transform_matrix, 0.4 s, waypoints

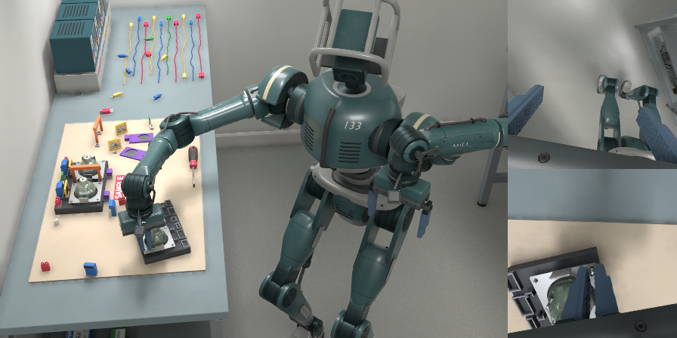R 576 -287 60, 0 -1 -100, 84 -55 0, 7. L 365 316 323, 0 0 -100, 0 -100 0, 110. Base. Camera 1443 740 1339, -63 -48 -61, -60 80 -1
right matrix: 0.545 0.838 -0.002 0.576 0.838 -0.545 -0.006 -0.287 -0.006 0.001 -1.000 0.060; gripper: 0.007
left matrix: 1.000 0.001 0.001 0.365 0.001 -1.000 0.000 0.316 0.001 0.000 -1.000 0.323; gripper: 0.110
base: 0.000 0.000 0.000

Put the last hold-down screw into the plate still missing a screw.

right matrix: 0.546 0.838 -0.002 0.575 0.838 -0.546 -0.006 -0.288 -0.006 0.001 -1.000 0.051
left matrix: 1.000 0.001 0.001 0.366 0.001 -1.000 -0.001 0.316 0.001 0.001 -1.000 0.323
